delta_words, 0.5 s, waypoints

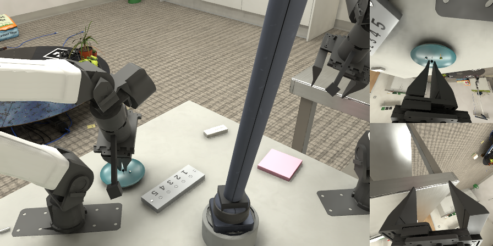R 351 420 792, -5 85 53, -91 -26 33, 75. L -137 512 608, 3 87 50, -100 0 6, 9. Camera 540, 0 55 84, 100 0 0

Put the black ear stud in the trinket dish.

L up 2 open 11
